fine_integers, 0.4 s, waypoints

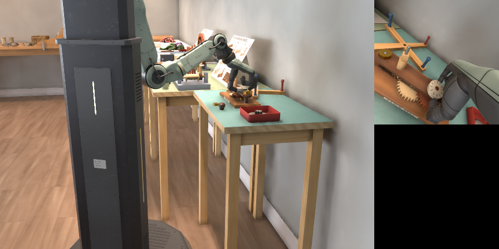R 470 -402 859, 1 -3 -100, 41 -91 3, 33, tips 21 20 132, 21 91 133, 8 52 83, -13 50 72. Base. Camera -1243 -601 1216, 92 25 -29, 26 -97 -1
47027,-40220,85884,30408,6466,35,3267,2126,2005,13219,2124,9147,13297,832,5216,8286,-1334,4983,7190,0,0,0

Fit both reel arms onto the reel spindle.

47027,-40231,86191,30404,6465,37,3278,2069,1986,13225,2122,9153,13392,832,5275,8861,-1333,4866,7945,7,0,0
